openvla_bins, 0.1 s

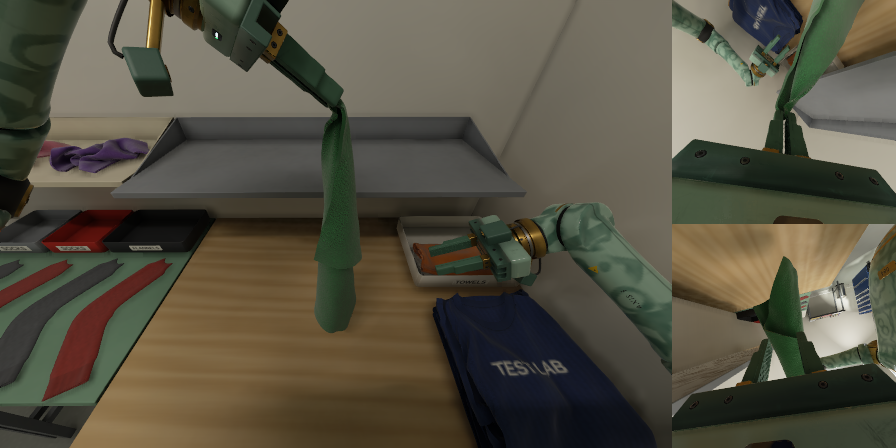R 196 68 425, -90 30 31, -5 64 -77, 36. L -10 -146 248, 75 33 58, -45 -38 81, 5. Base. Head 0 40. Camera 610, 0 -76 -64

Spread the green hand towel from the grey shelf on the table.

127 128 128 128 131 131 82 128 127 129 120 121 121 16 128 128 128 128 128
